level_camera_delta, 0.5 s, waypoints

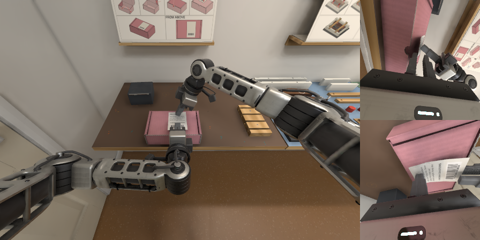R -6 400 418, -38 93 0, 0 0 -100, 0. L -9 391 322, -2 29 96, -1 -96 29, 16. Base. Head 0 47. Camera 480, 0 73 68, 100 0 0

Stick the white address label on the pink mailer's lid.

R501507485500500499543 L482482451499500500519 B500500500 E500500
